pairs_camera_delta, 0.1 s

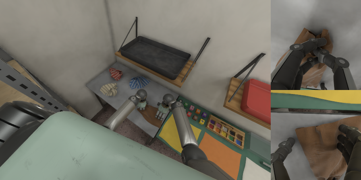R 227 203 867, -1 60 80, -51 68 -52, 94, tips 0 -56 145, 23 55 147, 0 55 147, -23 55 147. L 59 151 887, 6 51 86, 25 -84 48, 0, tips 0 3 142, 23 12 141, 0 -13 149, -23 9 141. Base. Head 23 54. Camera 842, 0 -58 -81

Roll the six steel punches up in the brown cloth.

R: position x=-1 y=+1 z=+0 rotation rx=-0.3 ry=-0.1 rz=+0.1 grip=-7 thumb thumb_x=+0 thumb_y=+4 thumb_z=+0 index index_x=+0 index_y=-5 index_z=+0 middle middle_x=+0 middle_y=-5 middle_z=+0 ring ring_x=+0 ring_y=-5 ring_z=+0 | L: position x=+0 y=+0 z=+0 thumb thumb_x=+0 thumb_y=-16 thumb_z=-10 index index_x=+0 index_y=+1 index_z=+0 middle middle_x=+0 middle_y=+22 middle_z=-9 ring ring_x=+0 ring_y=+1 ring_z=+0 | head pan=-0.1 tilt=-0.1
